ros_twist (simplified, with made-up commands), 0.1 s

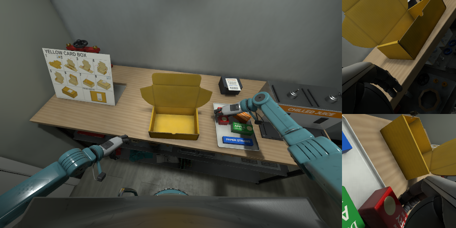R 553 -305 793, 34 -3 -94, 7 100 0, 45, tips 15 17 124, 21 77 125, 4 77 125. L 345 237 795, 12 -7 -99, -86 49 -14, 64, tips 15 -7 124, 21 -87 125, 4 -86 125. Base. Head 0 54. Camera 123 0 1407, 58 0 -81, 0 -100 0

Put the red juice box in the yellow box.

right_twist: {linear: {x: 0.000, y: 0.001, z: 0.105}, angular: {x: 0.00, y: 0.00, z: 0.00}}
right_gripper: {position: 0.030}
right_thumb: {thumb_x: 0.000, thumb_y: 0.000, thumb_z: 0.000}
right_index: {index_x: 0.000, index_y: 0.000, index_z: 0.000}
right_middle: {middle_x: 0.000, middle_y: 0.000, middle_z: 0.000}
left_twist: {linear: {x: 0.000, y: 0.000, z: 0.000}, angular: {x: 0.00, y: 0.00, z: 0.00}}
left_gripper: {position: 0.064}
left_thumb: {thumb_x: 0.000, thumb_y: 0.000, thumb_z: 0.000}
left_index: {index_x: 0.000, index_y: 0.000, index_z: 0.000}
left_middle: {middle_x: 0.000, middle_y: 0.000, middle_z: 0.000}
cmd_vel: {linear: {x: 0.000, y: 0.000}, angular: {z: 0.00}}
head: {pan: 0.00, tilt: 0.00}
